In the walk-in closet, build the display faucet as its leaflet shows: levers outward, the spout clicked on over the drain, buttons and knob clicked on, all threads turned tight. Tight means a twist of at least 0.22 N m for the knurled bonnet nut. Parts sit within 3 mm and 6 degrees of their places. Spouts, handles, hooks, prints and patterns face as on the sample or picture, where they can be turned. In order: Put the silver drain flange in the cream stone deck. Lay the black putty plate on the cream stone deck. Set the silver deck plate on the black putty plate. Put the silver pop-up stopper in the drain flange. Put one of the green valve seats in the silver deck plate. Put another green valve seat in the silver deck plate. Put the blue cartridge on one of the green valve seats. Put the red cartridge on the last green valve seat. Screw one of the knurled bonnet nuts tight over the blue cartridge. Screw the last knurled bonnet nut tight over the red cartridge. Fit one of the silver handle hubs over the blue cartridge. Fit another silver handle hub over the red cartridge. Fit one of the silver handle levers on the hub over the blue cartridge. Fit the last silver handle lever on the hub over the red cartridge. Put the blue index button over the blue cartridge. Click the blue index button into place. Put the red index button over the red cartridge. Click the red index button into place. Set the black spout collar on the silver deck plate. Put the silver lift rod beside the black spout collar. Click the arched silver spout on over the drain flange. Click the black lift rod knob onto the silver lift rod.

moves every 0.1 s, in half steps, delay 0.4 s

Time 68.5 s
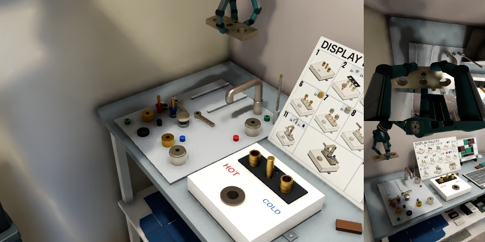C537 R536617521500600500515500401052t500475648i520512648m453527653e494562455

R528496393
R527498392500502500500
R523500392
R520502391501502497500
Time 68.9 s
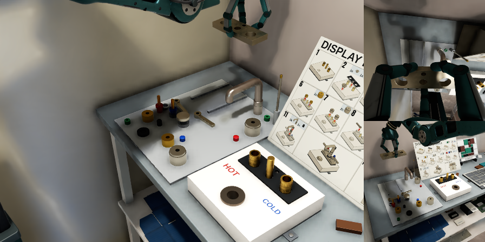C537 R541614506500600500514500401052t500475648i520512648m453527653e496572447

R518502393504502495500
R517504391503502493500
R514506390501502494500
R510510391499502496500
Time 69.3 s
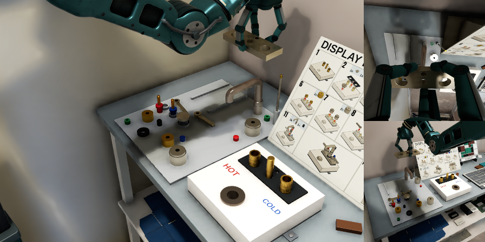C537 R547614484500600501513501401052t500475648i520512648m453527653e498583434

R508514392501502497500
R507518393499502498500
R505522394498502497500
R502530396496502498500
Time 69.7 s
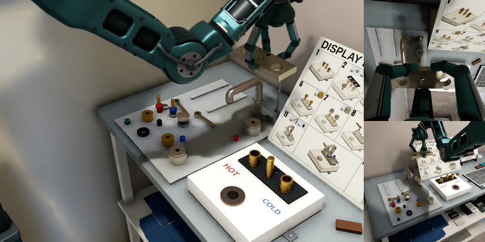C537 R550615462505600503511503401052t500475648i520512648m453527653e497591421

R498538398
R497550404497502502500
R496560414496502505500
R497574430495502510500
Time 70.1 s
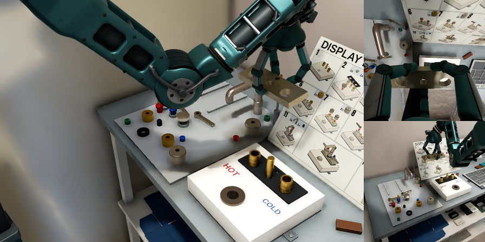C537 R551619440508600503510502401052t500475648i520512648m453527653e495597409

R499580451495502515500
R500572474496502512500
R500556488497502509500
R499530498
